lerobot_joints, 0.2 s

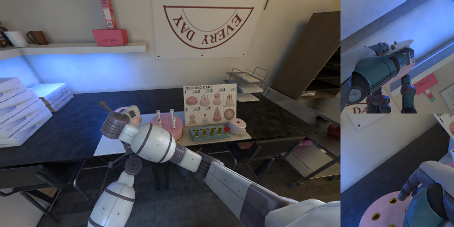R joints 62 11 -50 109 -18 -98 126, 788 56 1058, 73 37 -57, 44 -90 -2, 46, tips 20 14 154, 21 105 155, 9 55 93. L joints 31 14 -33 105 86 34 102, 730 72 1062, 48 2 88, -88 7 48, 62, tips 89 -108 107, 48 -182 112, 8 -199 110. Torso joints 493. Base. Head -18 37. Camera 191 -27 1473, 75 -25 -61, -32 -95 0
{"right_j1.pos": 62.2, "right_j2.pos": 10.6, "right_j3.pos": -50.2, "right_j4.pos": 108.5, "right_j5.pos": -17.8, "right_j6.pos": -98.3, "right_j7.pos": 126.4, "right_grip.pos": 38, "right_thumb_x.pos": 20.1, "right_thumb_y.pos": 14.2, "right_thumb_z.pos": 153.5, "right_index_x.pos": 20.9, "right_index_y.pos": 105.4, "right_index_z.pos": 154.6, "right_middle_x.pos": 8.9, "right_middle_y.pos": 54.8, "right_middle_z.pos": 93.0, "left_j1.pos": 31.2, "left_j2.pos": 13.7, "left_j3.pos": -33.4, "left_j4.pos": 104.9, "left_j5.pos": 86.2, "left_j6.pos": 34.2, "left_j7.pos": 102.2, "left_grip.pos": 52, "left_thumb_x.pos": 88.6, "left_thumb_y.pos": -108.3, "left_thumb_z.pos": 107.2, "left_index_x.pos": 47.6, "left_index_y.pos": -182.3, "left_index_z.pos": 112.0, "left_middle_x.pos": 8.2, "left_middle_y.pos": -199.3, "left_middle_z.pos": 110.2, "t1.pos": 493.2, "forward.pos": 0.0, "left.pos": 0.0, "turn_left.pos": 0.0, "pan.pos": -18.4, "tilt.pos": 37.4}

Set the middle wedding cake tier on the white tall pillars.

{"right_j1.pos": 64.0, "right_j2.pos": 10.9, "right_j3.pos": -49.0, "right_j4.pos": 110.9, "right_j5.pos": -16.7, "right_j6.pos": -100.9, "right_j7.pos": 124.3, "right_grip.pos": 40, "right_thumb_x.pos": 18.0, "right_thumb_y.pos": 12.4, "right_thumb_z.pos": 153.0, "right_index_x.pos": 21.3, "right_index_y.pos": 105.5, "right_index_z.pos": 154.5, "right_middle_x.pos": 8.8, "right_middle_y.pos": 54.9, "right_middle_z.pos": 93.1, "left_j1.pos": 32.2, "left_j2.pos": 11.9, "left_j3.pos": -32.9, "left_j4.pos": 107.1, "left_j5.pos": 87.2, "left_j6.pos": 33.6, "left_j7.pos": 98.2, "left_grip.pos": 40, "left_thumb_x.pos": 88.1, "left_thumb_y.pos": -107.8, "left_thumb_z.pos": 107.1, "left_index_x.pos": 46.6, "left_index_y.pos": -174.3, "left_index_z.pos": 123.0, "left_middle_x.pos": 7.2, "left_middle_y.pos": -195.3, "left_middle_z.pos": 115.2, "t1.pos": 493.5, "forward.pos": 0.1, "left.pos": -0.1, "turn_left.pos": 0.0, "pan.pos": -18.3, "tilt.pos": 37.4}
